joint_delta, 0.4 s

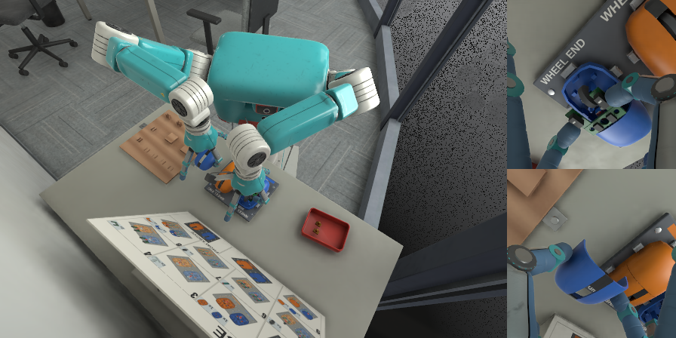R joints 143 54 -98 93 129 -89 1, 473 -118 71, 0 0 -100, 46 89 -1, 51, tips 0 -31 123, 87 0 115, 0 33 123, -87 0 115. L joints 143 27 -111 60 -41 86 -67, 551 19 42, -1 0 -100, -46 -89 0, 34, tips 0 24 111, 87 0 116, 0 -23 111, -88 0 115. Torso joints 138. Base. Camera 844 75 644, -53 -8 -84, -18 98 2

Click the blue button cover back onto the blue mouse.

R500500500499500500500485t500504499i500500500m500495499r500500500 L493500499510496488505485t500499499i504500496m500503499r496500498 B500500500
